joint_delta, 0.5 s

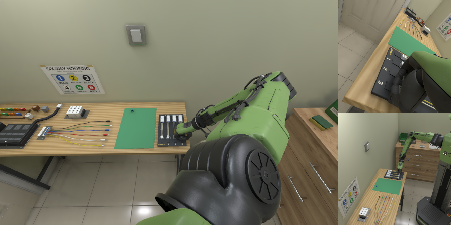R joints -57 80 92 19 56, 281 -450 807, 6 5 -100, 86 50 8, 0, tips 18 39 106, 19 51 108, 7 44 69, -10 41 61. Torso joints 748. Head -55 48. Camera 95 -65 1501, 38 -55 -74, -82 -57 0

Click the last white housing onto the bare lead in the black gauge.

R513486488499515501t503520486i504482485m500500497r500501497 T499
